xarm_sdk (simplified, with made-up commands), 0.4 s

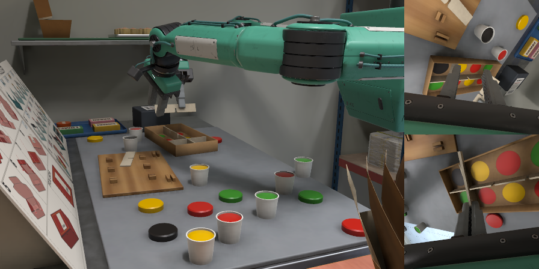R 615 -213 131, -4 46 -89, 11 -88 -46, 2. L 700 -78 152, 13 -54 -83, 41 -73 54, 35. Base. Camera 770 993 332, -17 -96 -23, -98 18 0
right.set_servo_cartesian([615.5, -212.9, 131.2, -152.8, -1.0, 6.7])
right.set_gripper_position(16)
left.set_servo_cartesian([699.7, -78.1, 152.2, 147.0, 7.5, 24.4])
left.set_gripper_position(272)
base.move(0.0, 0.0, 0.0)

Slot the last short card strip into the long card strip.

right.set_servo_cartesian([621.1, -256.9, 115.2, -168.5, -0.9, 12.2])
right.set_gripper_position(3)
left.set_servo_cartesian([727.4, -61.4, 139.4, 156.7, 8.7, 40.8])
